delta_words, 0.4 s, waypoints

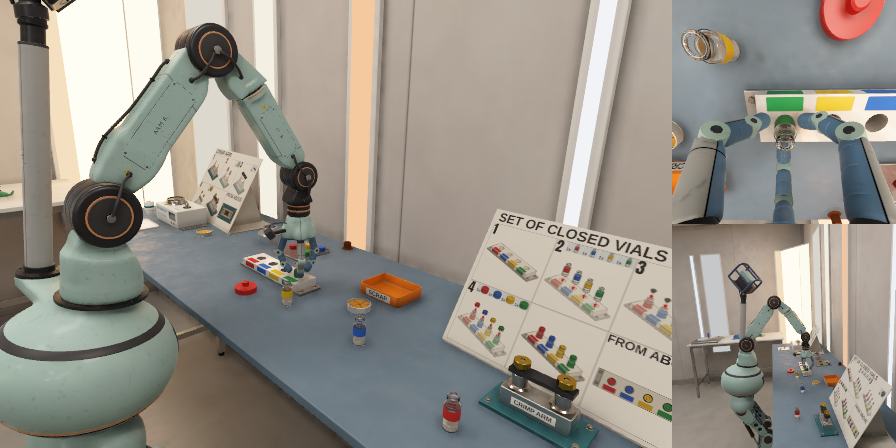R -91 441 1088, 0 100 0, -21 0 98, 37, tips 0 -26 146, 23 14 146, -23 13 146. Base. Camera 491, 0 28 96, 100 -2 0

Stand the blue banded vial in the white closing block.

R up 8 ccw 1 open 1t500500500i500500500m500500500 B500500500
